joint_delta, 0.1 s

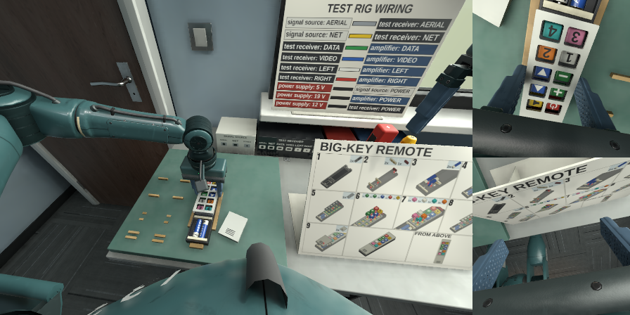R joints 126 63 -93 106 -65 113 -133, 379 -307 346, 1 1 -100, 0 -100 -1, 110. L joints 96 37 -108 111 89 -75 -106, 407 129 69, -1 1 -100, 0 100 1, 58. Torso joints 322. Base. Camera 111 10 495, 72 9 -68, 12 -99 0

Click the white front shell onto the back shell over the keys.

L494499497498493504501491 B500500500
